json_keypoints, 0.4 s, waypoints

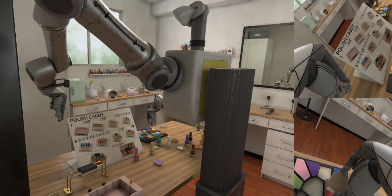R 618 -322 90, 3 0 -100, 94 -35 3, 26, tips 14 20 134, 16 76 136, 7 48 68, -11 47 60. L 406 452 330, 2 -2 -100, -75 66 -3, 0, tips 17 -41 133, 20 -54 135, 7 -47 74, -11 -44 65. Base. Camera -406 760 579, 69 -70 -19, -71 -71 3
{"right": {"points": [614.6, -322.1, 210.4, 596.8, -314.2, 89.8, 639.8, -330.2, 91.1], "thumb": [13.6, 20.1, 134.1], "index": [16.5, 76.0, 135.5], "middle": [7.1, 48.4, 67.7], "ring": [-10.7, 46.8, 60.2]}, "left": {"points": [402.9, 454.2, 450.2, 398.1, 459.0, 330.0, 413.1, 445.8, 330.5], "thumb": [17.1, -41.0, 133.3], "index": [19.9, -53.8, 135.2], "middle": [7.2, -47.5, 74.0], "ring": [-10.7, -44.1, 65.5]}, "base": [0.0, 0.0, 0.000]}

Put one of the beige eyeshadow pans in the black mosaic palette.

{"right": {"points": [621.5, -288.3, 167.5, 611.0, -282.5, 47.1, 638.3, -296.4, 48.0], "thumb": [14.5, 35.8, 131.2], "index": [18.2, 61.1, 132.2], "middle": [7.1, 48.2, 67.7], "ring": [-10.7, 46.9, 60.2]}, "left": {"points": [403.0, 455.0, 449.8, 398.2, 459.5, 329.6, 413.2, 446.3, 330.2], "thumb": [18.0, -44.7, 132.5], "index": [19.4, -56.5, 135.1], "ring": [-10.7, -44.1, 65.4]}, "base": [0.0, 0.1, 0.000]}
